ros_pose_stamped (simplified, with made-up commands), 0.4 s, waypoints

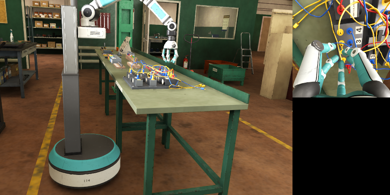R 632 -261 1036, 0 0 -100, -49 87 0, 41, tips 0 -37 147, 15 -5 147, 14 19 146, -14 20 147, -15 -5 147. Base. Camera -41 -2034 1259, 26 93 -26, 96 -26 4
pose: {position: {x: 0.6316, y: -0.2609, z: 1.0362}, orientation: {x: -0.251, y: 0.968, z: -0.001, w: 0.000}}
gripper: {position: 0.0409}
thumb: {thumb_x: 0.0000, thumb_y: -0.0371, thumb_z: 0.1469}
index: {index_x: 0.0151, index_y: -0.0046, index_z: 0.1470}
middle: {middle_x: 0.0142, middle_y: 0.0195, middle_z: 0.1465}
ring: {ring_x: -0.0141, ring_y: 0.0197, ring_z: 0.1469}
little: {little_x: -0.0150, little_y: -0.0047, little_z: 0.1469}
base: {forward: 0.0000, left: 0.0000, turn_left: 0.000}

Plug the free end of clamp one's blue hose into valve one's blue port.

pose: {position: {x: 0.6326, y: -0.2610, z: 1.0493}, orientation: {x: -0.249, y: 0.969, z: 0.001, w: -0.001}}
gripper: {position: 0.0402}
thumb: {thumb_x: 0.0000, thumb_y: -0.0372, thumb_z: 0.1469}
index: {index_x: 0.0151, index_y: -0.0053, index_z: 0.1478}
middle: {middle_x: 0.0139, middle_y: 0.0196, middle_z: 0.1469}
ring: {ring_x: -0.0135, ring_y: 0.0195, ring_z: 0.1469}
little: {little_x: -0.0151, little_y: -0.0048, little_z: 0.1469}
base: {forward: 0.0010, left: -0.0002, turn_left: 0.000}
